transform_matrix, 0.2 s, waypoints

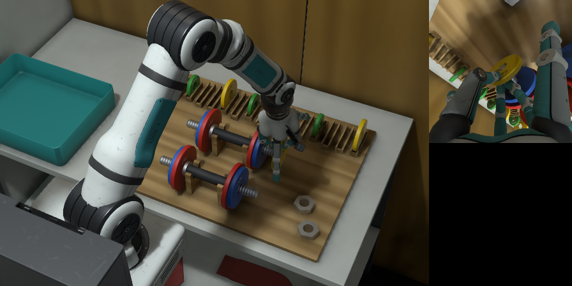R 606 -135 124, 22 1 -98, 0 100 1, 7, tips 0 -12 145, 99 -32 140, 6 9 146, -6 9 146, -100 -33 140. Base. Camera -482 -537 1354, 60 33 -73, 45 -89 -3
matrix: -0.976 0.000 0.218 0.606 0.003 1.000 0.013 -0.135 -0.218 0.013 -0.976 0.124; gripper: 0.007; thumb: 0.000 -0.012 0.145; index: 0.099 -0.032 0.140; middle: 0.006 0.009 0.146; ring: -0.006 0.009 0.146; little: -0.100 -0.033 0.140
base: 0.000 0.000 0.000

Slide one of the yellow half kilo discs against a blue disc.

matrix: -0.975 0.001 0.223 0.605 0.028 0.993 0.117 -0.120 -0.221 0.120 -0.968 0.125; gripper: 0.011; thumb: 0.000 0.014 0.126; index: 0.100 -0.032 0.141; middle: -0.006 -0.012 0.129; ring: 0.006 -0.014 0.129
